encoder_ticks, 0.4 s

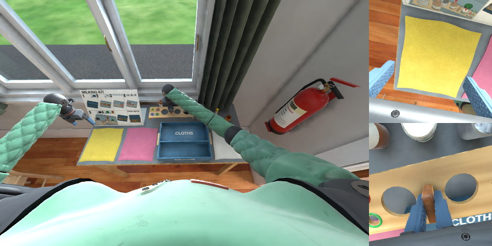R joints 38 7 -56 81 35 -97 51, 748 110 119, 0 0 -100, 3 -100 0, 14. L joints -11 60 5 104 60 -91 10, 563 665 212, 0 0 -100, 0 -100 0, 110. Torso joints 886. Base. Head 0 57. Camera 132 8 901, 53 0 -84, 0 -100 0
2484,2130,1412,2967,2442,939,2628,14,1927,2736,2105,3236,2731,1017,2162,110,886,0,0,2048,2047,2699

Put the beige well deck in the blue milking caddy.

2471,2190,1377,3093,2480,904,2545,0,1927,2736,2105,3236,2731,1017,2162,110,885,0,0,2048,2048,2699
